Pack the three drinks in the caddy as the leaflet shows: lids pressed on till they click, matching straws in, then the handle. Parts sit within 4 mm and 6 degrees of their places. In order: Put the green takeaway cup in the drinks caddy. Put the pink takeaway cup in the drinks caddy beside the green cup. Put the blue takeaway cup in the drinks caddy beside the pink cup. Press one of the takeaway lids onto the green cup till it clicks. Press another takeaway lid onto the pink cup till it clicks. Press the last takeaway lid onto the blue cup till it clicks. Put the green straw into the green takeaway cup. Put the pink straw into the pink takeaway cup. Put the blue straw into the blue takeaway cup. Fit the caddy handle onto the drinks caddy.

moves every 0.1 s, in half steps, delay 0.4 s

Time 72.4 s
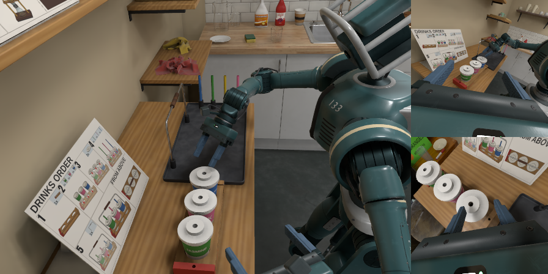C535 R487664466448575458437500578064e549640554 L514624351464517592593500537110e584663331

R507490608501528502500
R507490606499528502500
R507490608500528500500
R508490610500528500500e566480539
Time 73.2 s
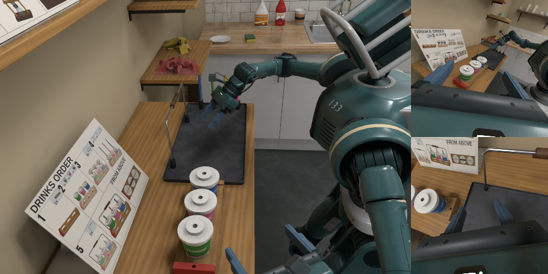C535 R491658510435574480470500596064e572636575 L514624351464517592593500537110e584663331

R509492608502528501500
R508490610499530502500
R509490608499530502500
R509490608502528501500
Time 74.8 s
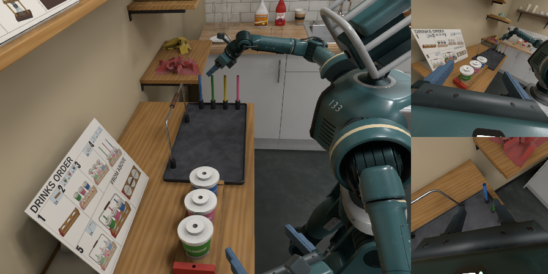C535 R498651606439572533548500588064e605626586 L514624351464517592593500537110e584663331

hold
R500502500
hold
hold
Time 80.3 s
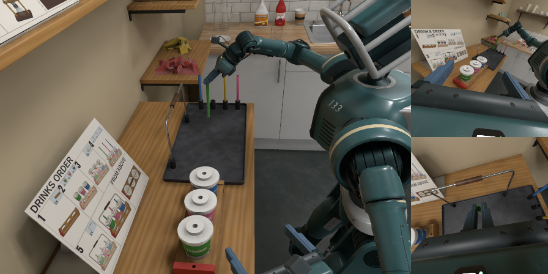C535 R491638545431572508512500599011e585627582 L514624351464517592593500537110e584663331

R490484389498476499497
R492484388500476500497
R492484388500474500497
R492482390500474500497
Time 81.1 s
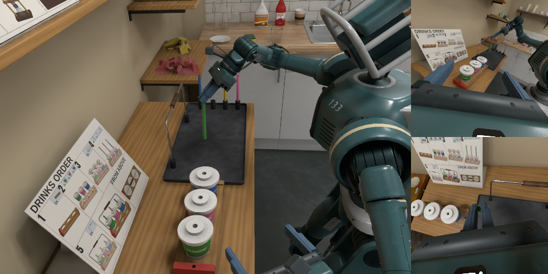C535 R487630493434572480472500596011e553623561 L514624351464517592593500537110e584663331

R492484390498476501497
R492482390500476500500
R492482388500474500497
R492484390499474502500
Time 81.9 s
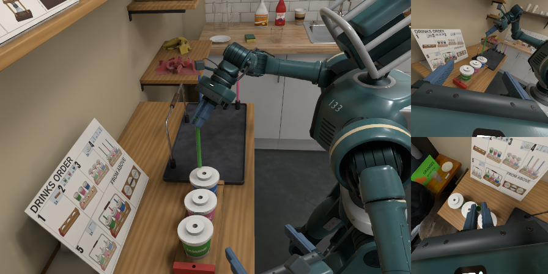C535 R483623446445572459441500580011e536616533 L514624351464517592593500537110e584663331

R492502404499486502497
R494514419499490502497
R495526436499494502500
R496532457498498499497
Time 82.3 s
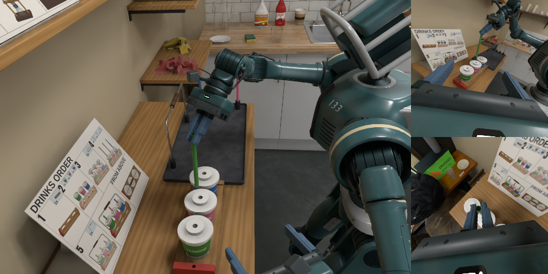C535 R482620419453572449427501568011e532611508 L514624351464517592593500537110e584663331

R497534474498498499497
R498526487500500500497
R499516496
R500508500500500500497
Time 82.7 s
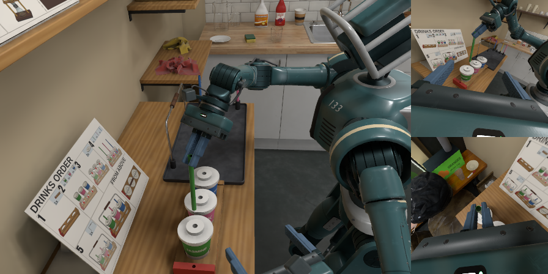C535 R480623403456572447422500563011e533611497 L514624351464517592593500537110e584663331

hold
hold
R500500500500500500497
R500500500500500500497
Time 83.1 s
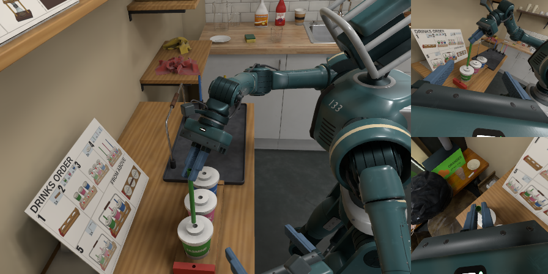C535 R480629399457572446422500563011e533614494 L514624351464517592593500537110e584663331

R500500500500500500497
R500500500500500500497
R500500500500500500497
R500500500500500500497
R500500500500500500497
R500500500500500500497
R500500500500500500497
R500500500500500500497
R500502500500500500497
R502506501500500500497
R503510503500500500497
R501512502500500500497
R500514500500500500497
R500516500500500500497
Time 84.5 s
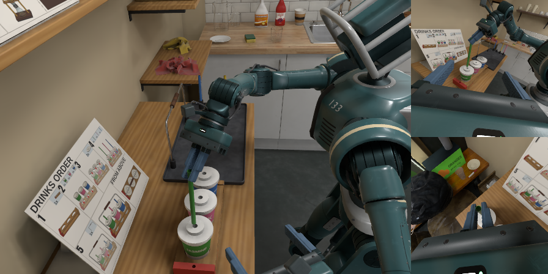C535 R480629400457572446422500563011e533614494 L514624351464517592593500537110e584663331

R500518500500500500497
R500532500500500500497
R500550500500500500497
R498560499500500500497
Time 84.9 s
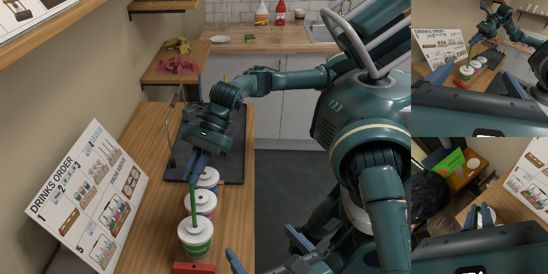C535 R480632400457572446422500563011e533616495 L514624351464517592593500537110e584663331

R499566498501500498497
R499568498501500498497
R498568499502500499497
R500564500502500501497
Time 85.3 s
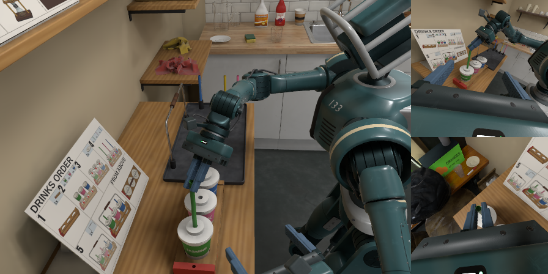C535 R480639400457572446422500563011e532620496 L514624351464517592593500537110e584663331

R500558500500500500497
R500542500501500498497
R498524501500500500497
R500510500500500500497
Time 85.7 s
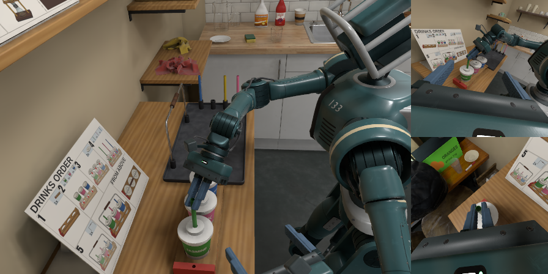C535 R480654399457573447422500563011e533627497 L514624351464517592593500537110e584663331

R500504500500500500497
hold
R500500500500500500497
R500502500500500500521
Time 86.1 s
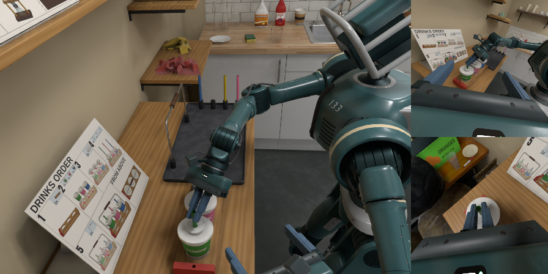C535 R480664399457573447422500563011e533632497 L514624351464517592593500537110e584663331

hold
hold
hold
R500498500
hold
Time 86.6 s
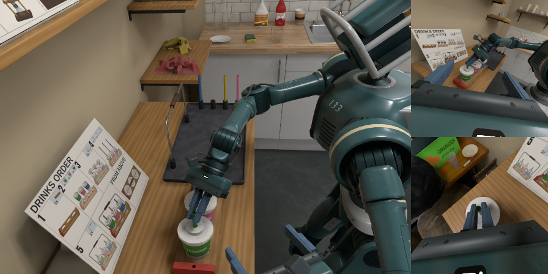C535 R480664400457573447422500563012e533632497 L514624351464517592593500537110e584663331

hold
hold
hold
R500492500
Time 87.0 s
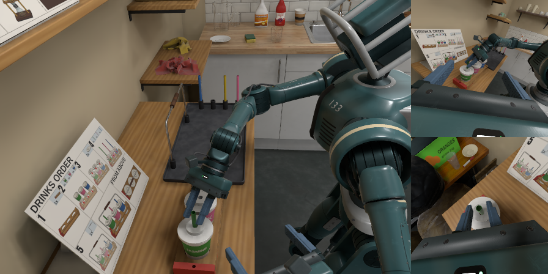C535 R480664400457573447422500563032e533632497 L514624351464517592593500537110e584663331

R500482500
R502470507
R504466516
R509466536500502500500
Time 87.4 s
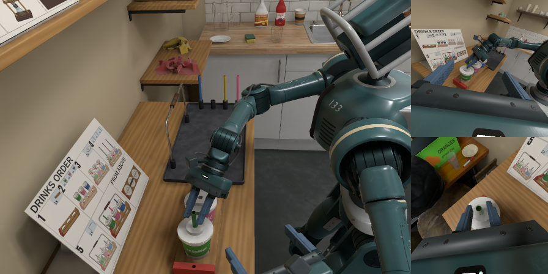C535 R480664400457573447422500563032e533632497 L514624351464517592593500537110e584663331

R513470558500504500500e496496559
R517478578500508500500e499504577
R521486593501512498500
R524490600500516500500
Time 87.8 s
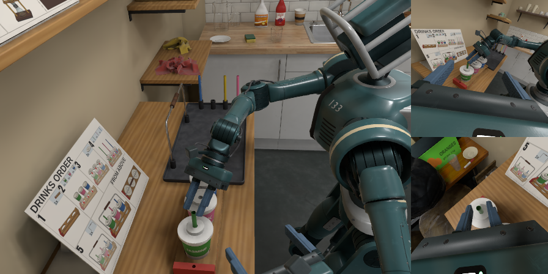C535 R481657402457573447422500563032e532630499 L514624351464517592593500537110e584663331

R522494604500518500500
R524498607501522498500
R524500607501524498500
R524500607500524500500
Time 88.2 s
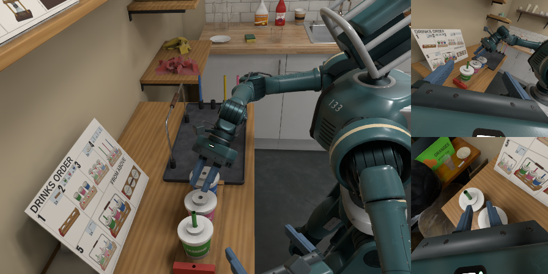C535 R485653420453573450427500568032e532629515 L514624351464517592593500537110e584663331

R523500608500524500500
R523500608500524500500
R524500607501526498500
R524500607502526499500
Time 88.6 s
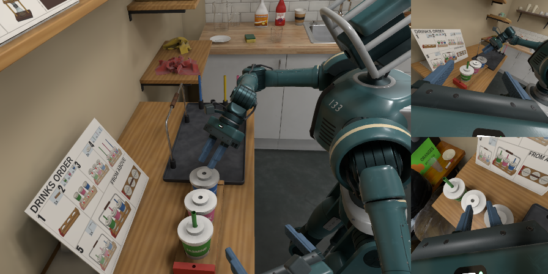C535 R490652443446573458439500579032e537630534 L514624351464517592593500537110e584663331

R523498608502526501500
R523500608500524500500
R523500608500524500500e570492568
R525500609501526498500e574488562
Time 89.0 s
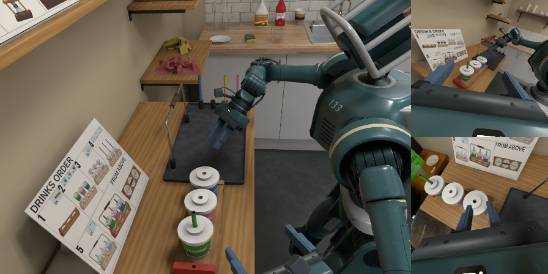C535 R495651467439573469455500589032e546631552 L514624351464517592593500537110e584663331

R526498607500526500500e581492558
R524498607500524500500e584490549
R524498607500524500500e591486547
R526498607500526500500
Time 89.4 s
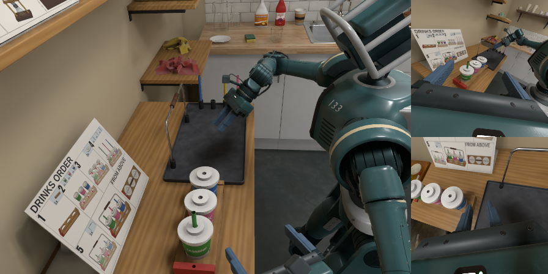C535 R501651491434572481472500596032e560631567 L514624351464517592593500537110e584663331

R526500607501526498500
R524498607502524499500
R524498607502524501500
R526498607500526500500
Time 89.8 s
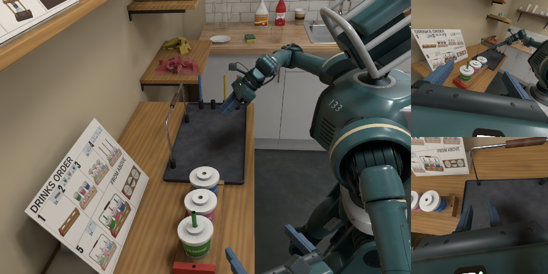C535 R507650517431572495494500600032e584628581 L514624351464517592593500537110e584663331

R525498609500526500500
R524498607500524500500
R524498607500524500500
R526498607500526500500
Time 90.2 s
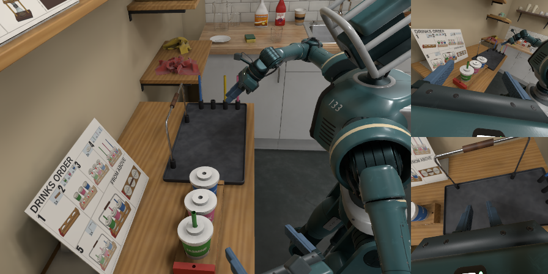C535 R512650538431572507510500599032e600625585 L514624351464517592593500537110e584663331

R526498607500526500500
R526498607502524501500
R526498607502522501500e543488489
R526500607500520500500e538494490
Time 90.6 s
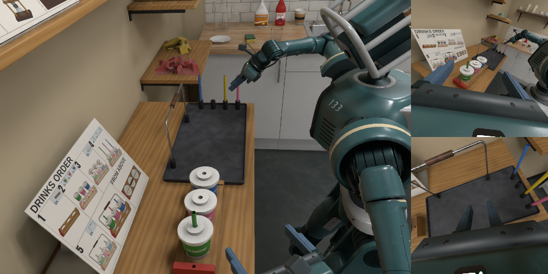C535 R517649562434572520529500596032e618621585 L514624351464517592593500537110e584663331

R524504605500518500500
R522510598500514500500
R521516587500510500500
R516520567
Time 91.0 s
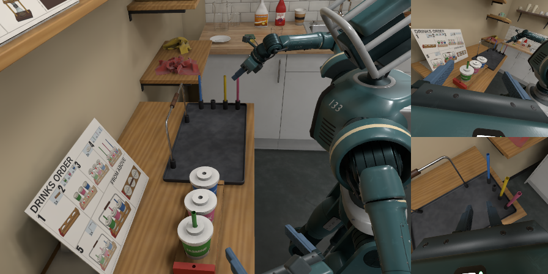C535 R524649588438572532547500588032e632616582 L514624351464517592593500537110e584663331

R512522545502504501500
R506520524
R501514511500500500500
R501506502
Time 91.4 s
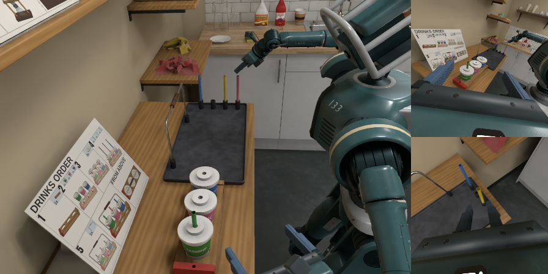C535 R528651606441572537553501585032e635615581 L514624351464517592593500537110e584663331

hold
hold
hold
hold
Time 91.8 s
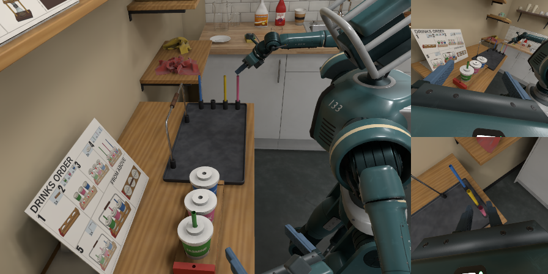C535 R529655611441572537554500584032e636615581 L514624351464517592593500537110e584663331

R493508502
R488520505
R488534507
R492542506
R495538503
R498528501
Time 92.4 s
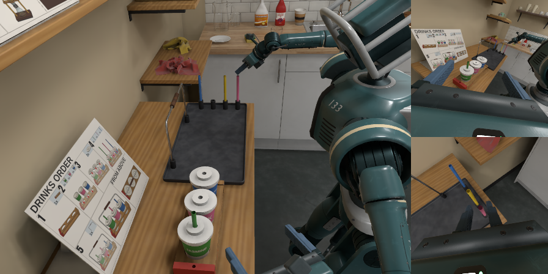C535 R529656611441572537554500584032e636615581 L515624351464517592593500537110e584663331

R500514500
hold
hold
hold
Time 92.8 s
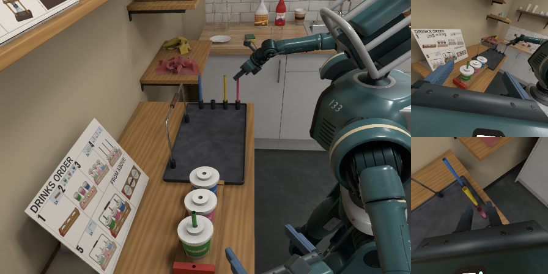C535 R527664612441572537554500584032e633616582 L514624351464517592593500537110e584663331

R500500500500500500477
hold
hold
hold
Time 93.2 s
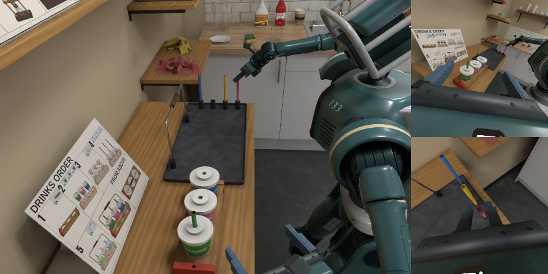C535 R527666612441572537554500584032e633616582 L514624351464517592593500537110e584663331

R500500500500500500496
hold
R500500500500500500497
R500500500500500500497
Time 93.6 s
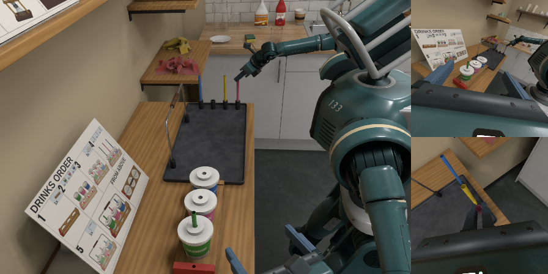C535 R527666612441572537554500584011e633616582 L514624351464517592593500537110e584663331

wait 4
R500490500
R500478500
R500462500
R499450498
R497446489
R494448476
R487454451500496500500
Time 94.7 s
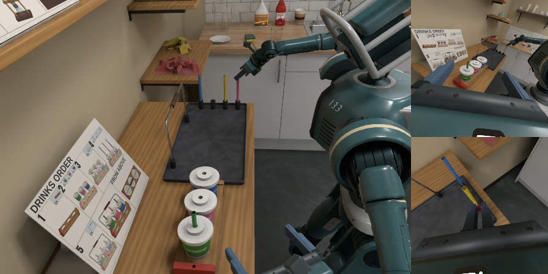C535 R527663612441572537554500584011e633615582 L514624351464517592593500537110e584663331

R481462428500492500500
R478470409500486500500
R475476397500482500500
R472480392500478500500
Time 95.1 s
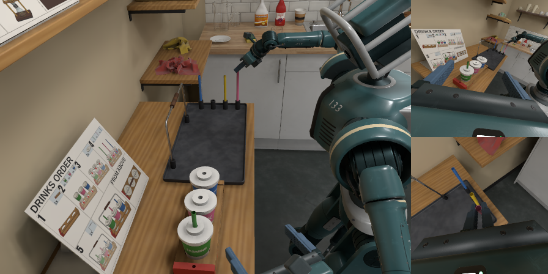C535 R526652609441572538554500584011e633615582 L514624351464517592593500537110e584663331

R473482390498474499500
R473484389498472499500
R473484389500472500500
R473486389500472500500
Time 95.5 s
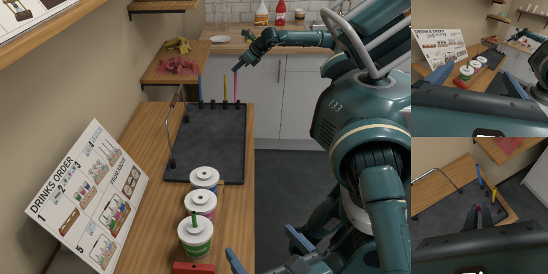C535 R521645587437571531544499590011e627617584 L515624351464517592593500537110e584663331

R473486389500472500500e430510505 Le500500500
R471484388499472502500
R473484389499472502500
R475488389498472499500
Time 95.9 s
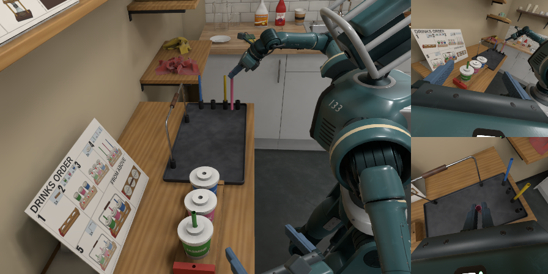C535 R516641566433572519527500596011e619620585 L515624351464517592593500537110e584663331

R473486389498472499500
R473484389500472500500
R473484389500472500500
R473486390500472500500e408492464
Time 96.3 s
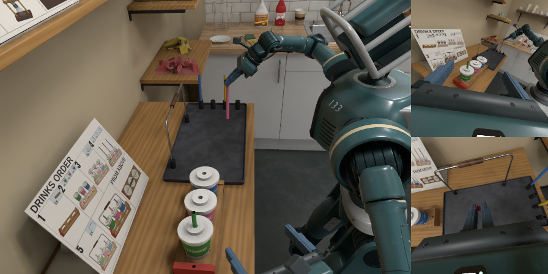C535 R510638541430571504506500600011e602622586 L514624351464517592593500537110e584663331

R473484390500472500500
R475484389500472500500
R475486389500472500500
R475486389499474502500
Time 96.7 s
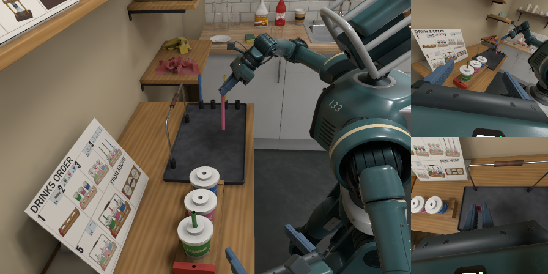C535 R503634513432572487482500598011e575623578 L514624351464517592593500537110e584663331

R475484391498474501500
R477484392498472499500
R477486390500472500500
R475486389499472502500
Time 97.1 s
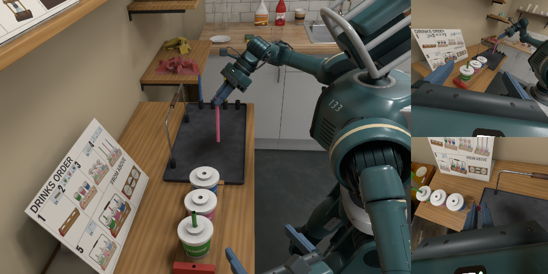C535 R498631492435572475464500593011e561622569 L514624351464517592593500537110e584663331

R475484391499474502500
R475486391498476501500
R477490392498478499500
R477496398500484500500
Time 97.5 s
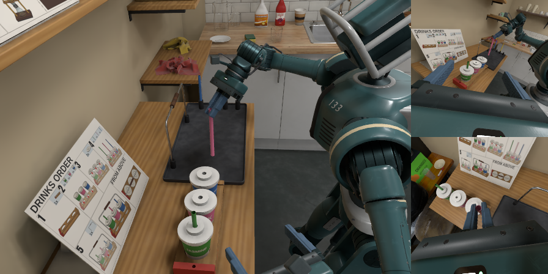C535 R493628468442572462446500584011e546619553 L514624351464517592593500537110e584663331

R478502409499488502500
R482512431
R486518452498496501500
R493516475
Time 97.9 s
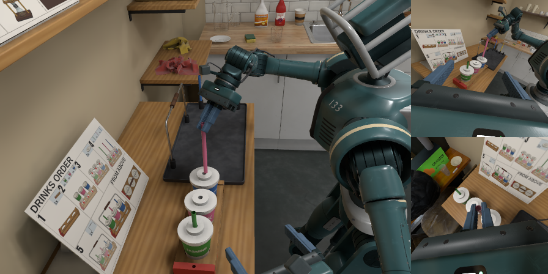C535 R487626443450572452431501572011e536617535 L514624351464517592593500537110e584663331

R496512491
R499506498
hold
hold
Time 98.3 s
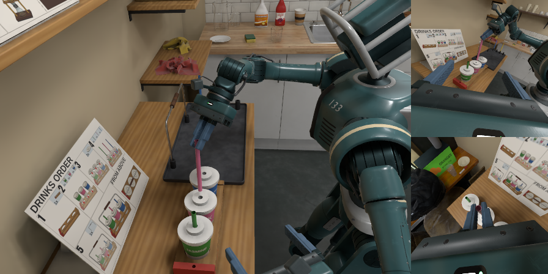C535 R483628426453572448426500567011e532617520 L514624351464517592593500537110e584663331

hold
hold
hold
hold
R502506501
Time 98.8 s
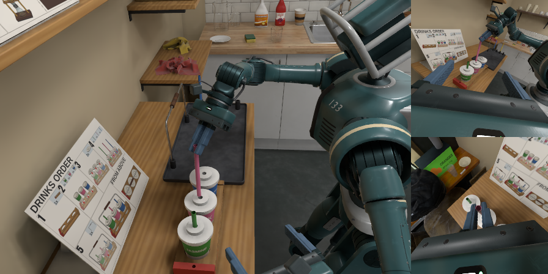C535 R483629426453572448426501568011e532617520 L514624351464517592593500537110e584663331

R505512504
R503514503
R500516500
R500528500
R500540500
R500556500
R498568499
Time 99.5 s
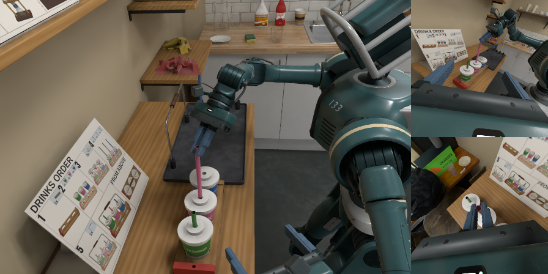C535 R484631426453572448426500568011e532618521 L514624351464517592593500537110e584663331

R498572499
R498572499501500498500
R498572499
R498566499
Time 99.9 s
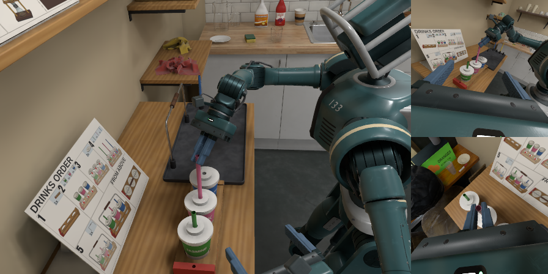C535 R484640426453572448426500568011e533623522 L514624351464517592593500537110e584663331

R500548500
R502530501
R500512500
hold
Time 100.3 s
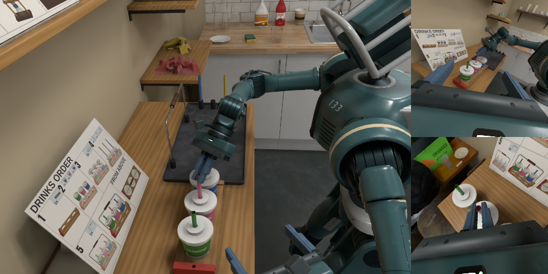C535 R483656426454572449426501568011e534632523 L514624351464517592593500537110e584663331

hold
R500502500502500501521
hold
hold
